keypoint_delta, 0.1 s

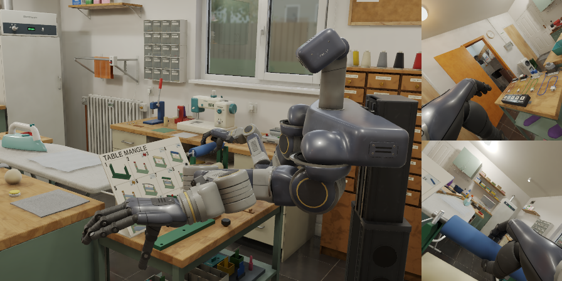R -2 456 1856, -50 78 36, -64 -62 45, 39, tips 15 19 124, 23 74 126, 6 74 125, -10 43 56, -22 41 51. L -160 362 697, -57 81 -15, 79 59 19, 96, tips 15 12 123, 21 -106 124, 4 -106 125, -13 -107 122, -28 -104 102. Base. Camera 644, 1 22 98, 100 -3 0

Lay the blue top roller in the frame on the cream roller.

R500532499491490508510508494t502523495i499491498m500492498r500499500l501499501 L500500499500500501501500501 B500500500
